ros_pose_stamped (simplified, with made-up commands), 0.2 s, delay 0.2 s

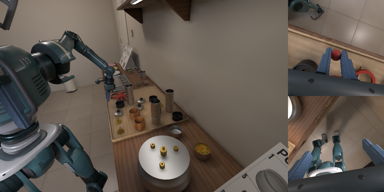R 369 -188 1244, 0 0 -100, 0 -100 0, 110. L 47 515 885, -21 -19 -96, -67 74 0, 21. Base. Camera 613 -223 1364, -31 82 -48, 95 31 -8
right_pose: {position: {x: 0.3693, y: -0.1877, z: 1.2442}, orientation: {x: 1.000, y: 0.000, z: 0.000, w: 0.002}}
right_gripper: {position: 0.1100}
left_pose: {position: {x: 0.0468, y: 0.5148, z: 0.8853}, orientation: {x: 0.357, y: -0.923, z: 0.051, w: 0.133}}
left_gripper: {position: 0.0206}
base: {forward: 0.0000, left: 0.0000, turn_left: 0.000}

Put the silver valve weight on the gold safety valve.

right_pose: {position: {x: 0.3693, y: -0.1879, z: 1.2441}, orientation: {x: 1.000, y: 0.000, z: 0.000, w: 0.002}}
left_pose: {position: {x: 0.1008, y: 0.4521, z: 0.9261}, orientation: {x: 0.357, y: -0.923, z: 0.052, w: 0.134}}
left_gripper: {position: 0.0000}
